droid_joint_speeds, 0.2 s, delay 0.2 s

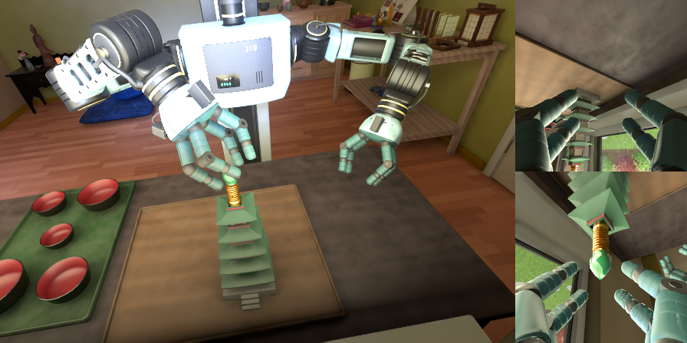R joints 96 32 -72 79 96 -73 -99, 604 -55 319, 34 51 -79, -83 55 -1, 47, tips 19 -33 131, 19 30 131, -19 24 130, -19 -24 130. L joints 62 74 -60 114 97 -59 -110, 499 218 169, 35 -51 -79, 82 57 -1, 52, tips 18 34 131, 19 -34 131, -19 -34 131, -19 34 131. Torso joints 592. Base. Camera 943 -47 567, -78 6 -62, 14 99 -8

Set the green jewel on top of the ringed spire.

[-0.04, 0.46, 0.14, 0.43, 0.12, -0.13, 0.01, 0.47, 0.000, 0.000, 0.000, 0.000, 0.000, 0.000, 0.000, 0.007, -0.001, 0.000, -0.006, -0.001, 0.00, 0.00, 0.00, 0.00, 0.00, 0.00, 0.00, 0.54, 0.000, 0.000, 0.000, 0.000, 0.000, 0.000, 0.000, 0.000, 0.000, 0.000, 0.000, 0.000, 0.000, 0.000, 0.000, 0.00]
